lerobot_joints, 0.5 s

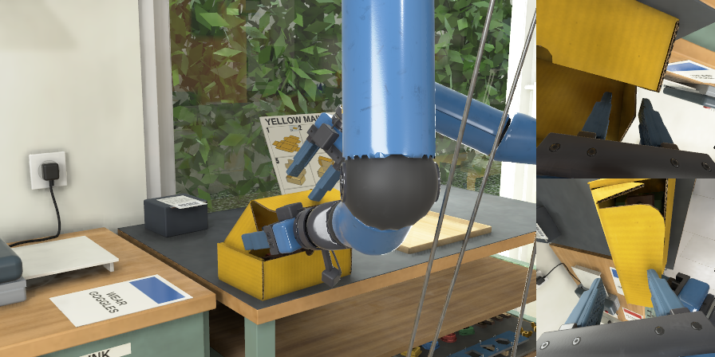R joints -31 -10 124 1 -78 -62, 426 0 1056, 49 32 -81, -86 3 -51, 60. L joints -41 -21 95 -81 -42 99, 444 94 965, 95 5 -31, -8 99 -9, 40. Torso joints 845. Base. Camera -390 766 1283, 76 -63 -19, -64 -77 -1
{"right_j1.pos": -31.5, "right_j2.pos": -10.4, "right_j3.pos": 123.8, "right_j4.pos": 0.8, "right_j5.pos": -77.7, "right_j6.pos": -62.1, "right_grip.pos": 64, "left_j1.pos": -40.8, "left_j2.pos": -20.7, "left_j3.pos": 94.8, "left_j4.pos": -80.8, "left_j5.pos": -41.6, "left_j6.pos": 99.4, "left_grip.pos": 42, "t1.pos": 845.0, "forward.pos": 0.0, "left.pos": 0.0, "turn_left.pos": 0.0}

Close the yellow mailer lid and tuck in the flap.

{"right_j1.pos": -31.1, "right_j2.pos": -10.3, "right_j3.pos": 123.4, "right_j4.pos": 1.0, "right_j5.pos": -77.4, "right_j6.pos": -62.4, "right_grip.pos": 64, "left_j1.pos": -31.1, "left_j2.pos": -29.7, "left_j3.pos": 114.0, "left_j4.pos": -45.3, "left_j5.pos": -38.4, "left_j6.pos": 55.6, "left_grip.pos": 42, "t1.pos": 844.9, "forward.pos": -0.1, "left.pos": 0.0, "turn_left.pos": 0.0}
